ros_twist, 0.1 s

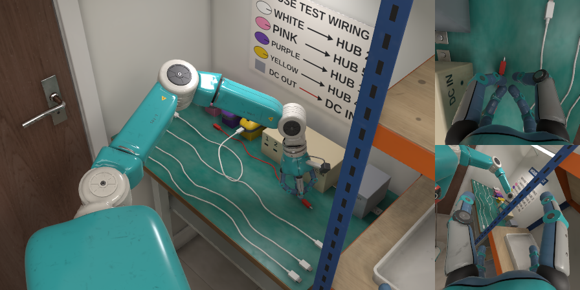R 338 -195 379, 20 97 -15, 97 -21 -9, 126, tips 0 -73 123, 72 0 123, 0 72 123, -72 0 123. L 541 311 44, 8 -24 -97, -34 -92 20, 17, tips 0 20 120, 11 0 117, 0 -10 118, -11 0 118. Base. Camera 31 -413 1011, 26 68 -68, 93 -37 0

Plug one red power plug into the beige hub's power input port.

right_twist: {linear: {x: 0.000, y: 0.000, z: 0.000}, angular: {x: 0.00, y: 0.00, z: 0.00}}
right_gripper: {position: 0.126}
right_thumb: {thumb_x: 0.000, thumb_y: 0.000, thumb_z: 0.000}
right_index: {index_x: 0.000, index_y: 0.000, index_z: 0.000}
right_middle: {middle_x: 0.000, middle_y: 0.000, middle_z: 0.000}
right_ring: {ring_x: 0.000, ring_y: 0.000, ring_z: 0.000}
left_twist: {linear: {x: 0.034, y: 0.003, z: -0.005}, angular: {x: -0.10, y: -0.16, z: -0.14}}
left_gripper: {position: 0.007}
left_thumb: {thumb_x: 0.000, thumb_y: 0.000, thumb_z: 0.000}
left_index: {index_x: 0.028, index_y: 0.000, index_z: 0.011}
left_middle: {middle_x: 0.000, middle_y: -0.034, middle_z: 0.010}
left_ring: {ring_x: -0.029, ring_y: 0.000, ring_z: 0.010}
cmd_vel: {linear: {x: 0.000, y: 0.000}, angular: {z: 0.00}}
